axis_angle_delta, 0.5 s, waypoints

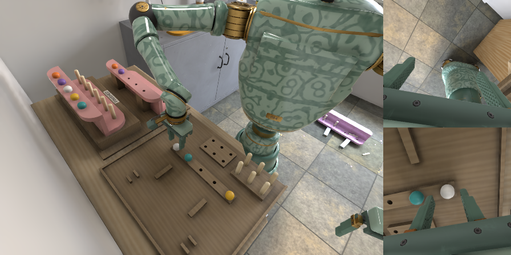R 393 -301 62, 0 0 -100, -36 -93 0, 46. L 498 278 111, 0 0 -100, 0 -100 0, 110. Base. Camera 797 -83 638, -63 -25 -74, -42 91 5

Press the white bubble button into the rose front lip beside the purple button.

right position: 0.0 0.1 -2.6
left position: 0.0 0.0 0.0
